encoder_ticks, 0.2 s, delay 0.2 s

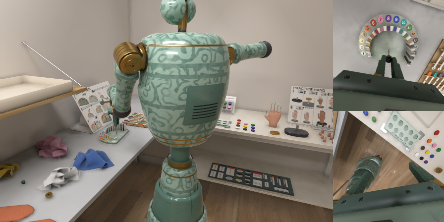R joints 13 95 -23 121 115 -91 57, 319 -439 292, 0 0 -100, 0 -100 0, 110. L joints 29 -1 -10 74 47 -124 95, 487 179 92, 0 -1 -100, 67 -74 1, 16. Torso joints 446. Base. Camera -871 557 654, 83 -45 -32, -47 -88 2
2194,3132,1790,3427,3356,1010,2697,110,2382,2032,1938,2884,2582,637,3131,16,446,0,0,2048

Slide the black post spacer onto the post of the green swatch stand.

2194,3132,1790,3427,3356,1010,2697,110,2385,2053,1897,2794,2540,777,3076,10,446,0,0,2048
